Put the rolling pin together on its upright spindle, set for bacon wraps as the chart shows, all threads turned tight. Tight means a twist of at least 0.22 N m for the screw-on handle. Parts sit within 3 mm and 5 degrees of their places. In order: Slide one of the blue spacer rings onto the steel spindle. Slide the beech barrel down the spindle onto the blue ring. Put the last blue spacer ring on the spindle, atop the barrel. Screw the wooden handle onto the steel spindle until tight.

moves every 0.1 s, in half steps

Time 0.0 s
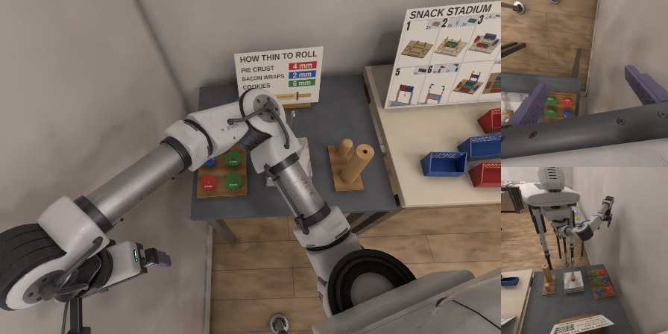C565 R441624254500600500406500465110e497595317

hold
R500496500
R500486500e500486500
R500470500e500470500
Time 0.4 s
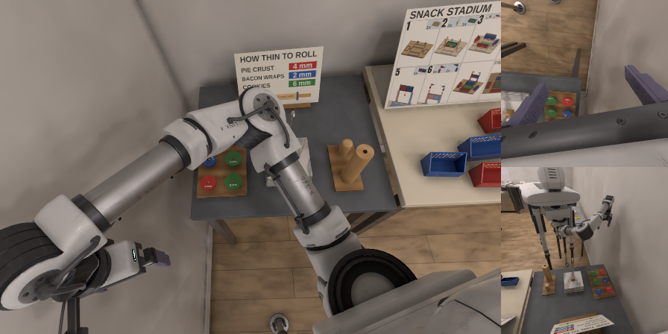C565 R441622254500600500406500465110e497594317

R500456500e500456500
R500446500e501450498
R500446500e499450497
R500450500e499454497
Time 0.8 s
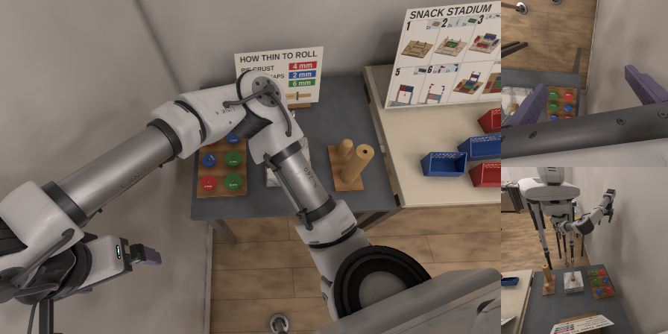C565 R441611254500600500406500465110e497584316

R500458500e500458500
R500462500e500460500
R500462500e500460500
R500462500e500462500
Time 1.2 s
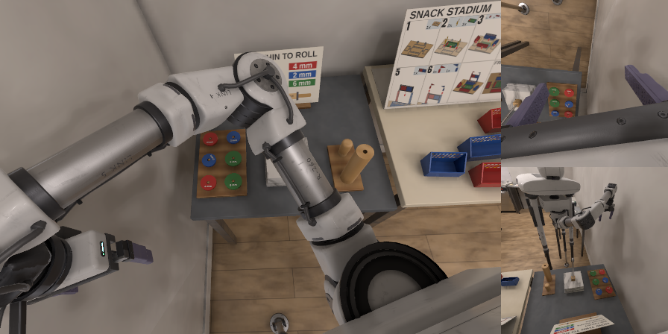C565 R441603254500600500406500465110e497576316

R500462500e500462500
R500464500e500462500
R500462500e500462500
R500468500e499464502
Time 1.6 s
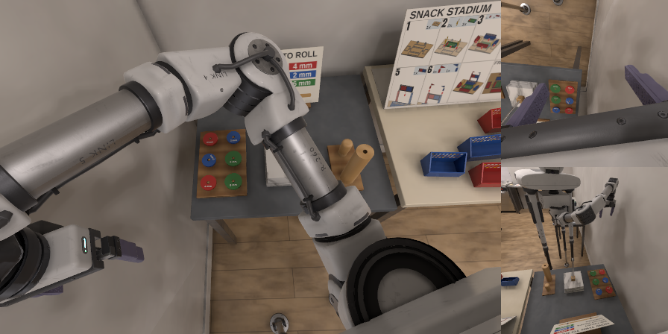C565 R441595254500600500406500465110e497568316

R500480500e500472504
hold
hold
hold
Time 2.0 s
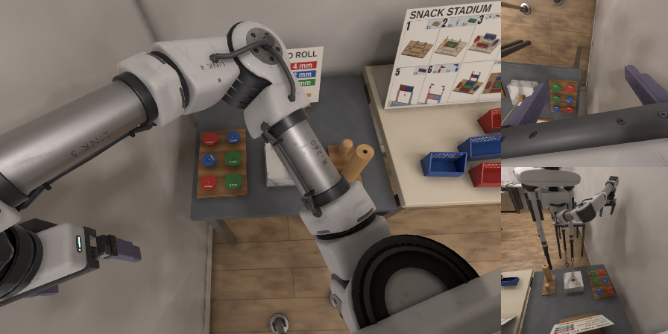C565 R441594254500600500406500465110e497564317

hold
hold
R508502524496506498497
R517508553493510497500
R525524581487516496500e581514544
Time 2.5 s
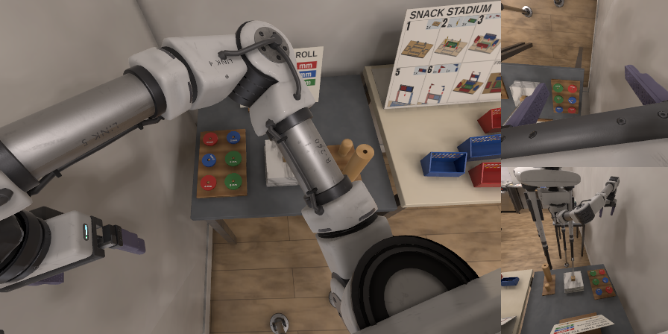C565 R442594259501600497405500469110e501567320

R530536594484520497500e597520547
R532548600484524497487e605524544
R531554597484524497482e600530537
R529560596484522497500e592540531
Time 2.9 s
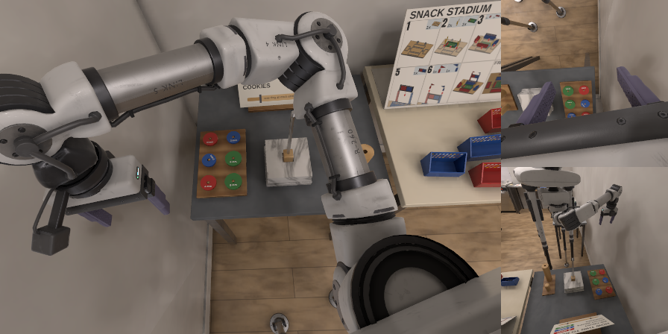C565 R449603279502599486401500484089e522571329

R528564594483522498494
R527566591483522498500
R526568588483524498494
R526570588483522498500
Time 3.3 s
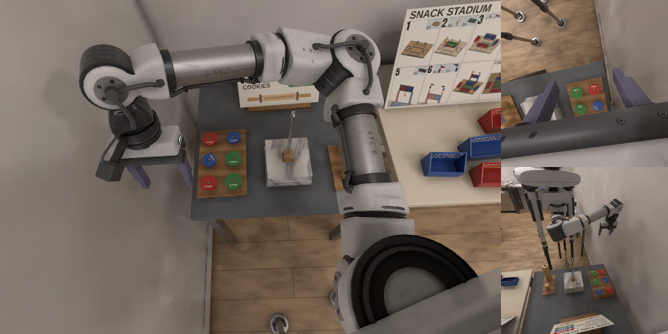C565 R454617297500596473400500500077e538584334

R526572588484522501494
R524574587484522501500
R523574586484524501494
R524574585483524503500
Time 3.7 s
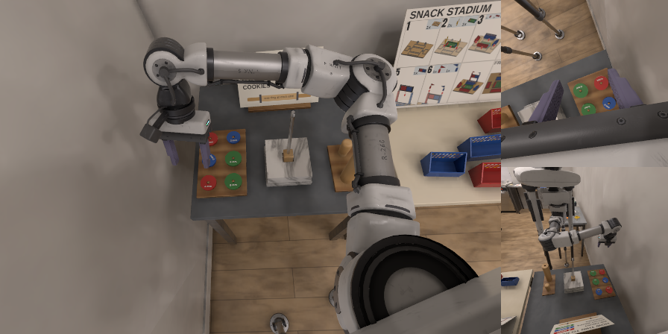C565 R460632315494592461401500516065e550598334

R524574585485522504500
R524576583485522504500
R522576584485524504500
R522578584486524506500
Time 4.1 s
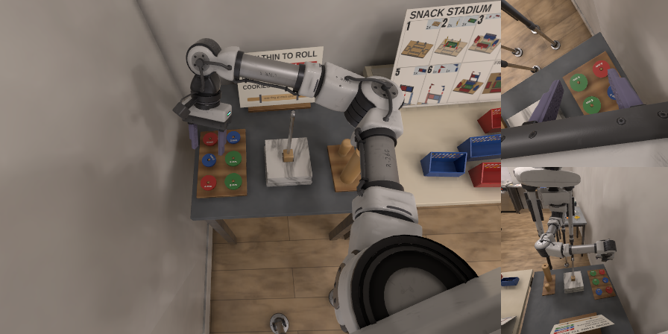C565 R465648332484586452405500532065e558610332

R522578584486522506500
R522578584486522506500
R522576584486522506500
R520576583487524509500
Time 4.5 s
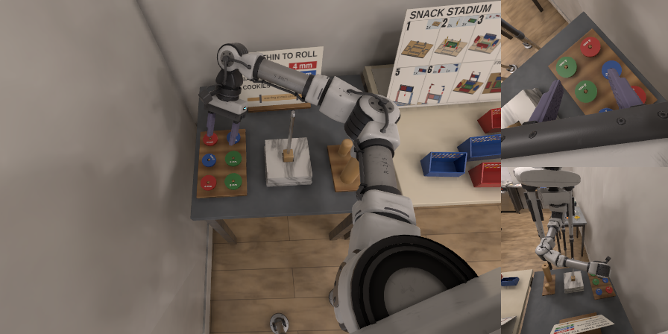C565 R469664349472580446412500547065e559621330

R520576583487524509500
R520574583487522509500
R518566578489520508500
R512550557492516507500
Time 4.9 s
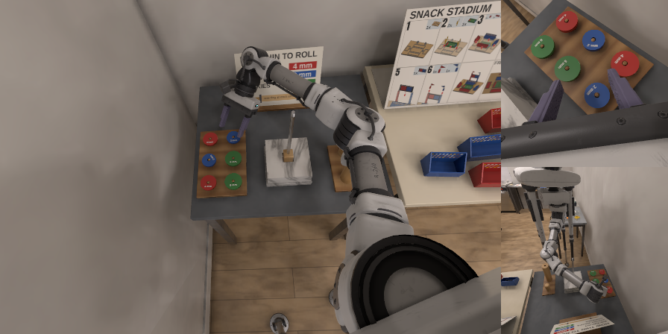C565 R473679366458572444420500560065e554628329

R509530537496510505500
R502514519
hold
hold
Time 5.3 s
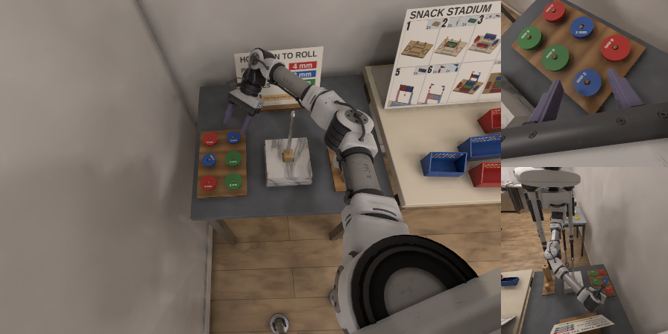C565 R474684371454569444423500563065e550629329

hold
hold
R494510490500500500496
R488522483
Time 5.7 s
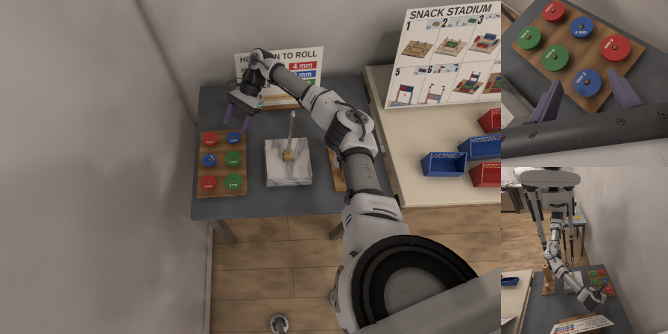C565 R474684370454570445423500564065e550629329

R489536481
R492542489
R495542493
R497534496
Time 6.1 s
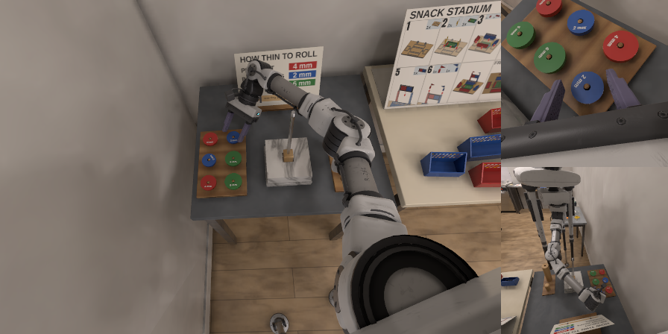C565 R472692368454569444423500563061e549633328

R500526500
R500520500
R500512500
hold
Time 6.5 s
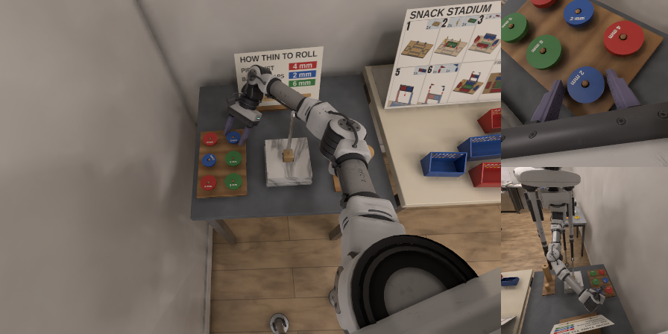C565 R472696367454569444423500564061e548635327

hold
R500500500500500500484
hold
hold
hold
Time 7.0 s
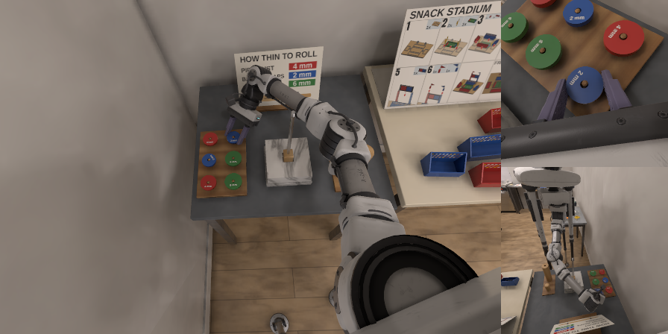C565 R472696367454569444423500564048e547635327

hold
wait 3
R500488500
R500474500
R503452499
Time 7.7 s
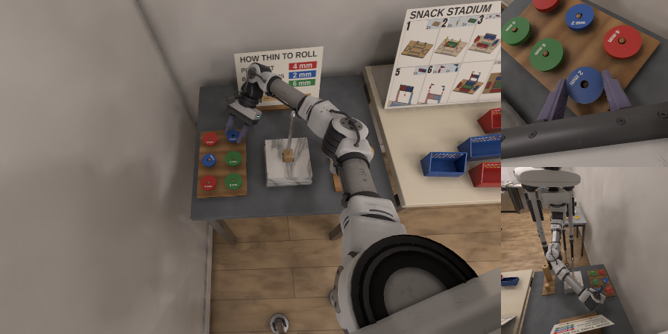C565 R472693367454570445423500564048e548634327

R507436495500496500500
R514414489500494500500
R522400482500492500500
R528392478500492500500
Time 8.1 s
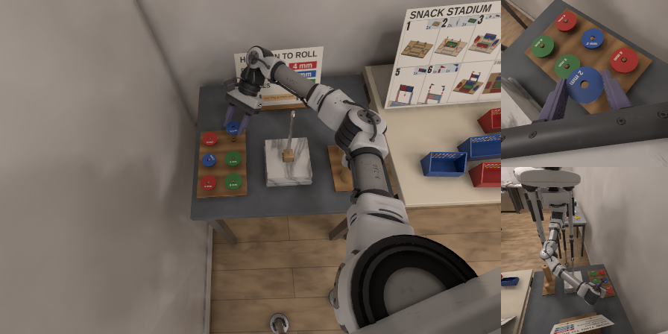C565 R476675365457570443420499560048e556628328

R533394474498490499500
R538396472498490499500
R539398470500492500500
R542398467500492500500
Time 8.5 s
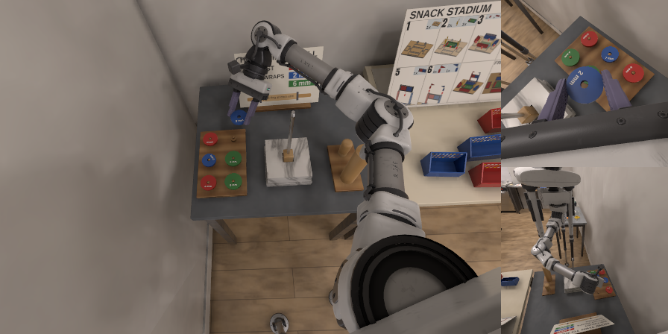C565 R483653359460571441417499556048e566620328

R546402464500490500500
R549404464498490499500e552440489
R552408461498492499500e555432487
R558412457500492500500e561426480
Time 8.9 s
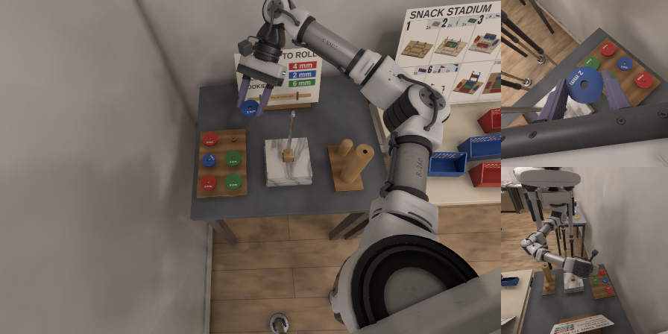C565 R494634351465571439414500550048e577609326

R563418453500492500500e561430474
R569428449500492500500
R573440444498490499500
R579464443498490499500e568452451
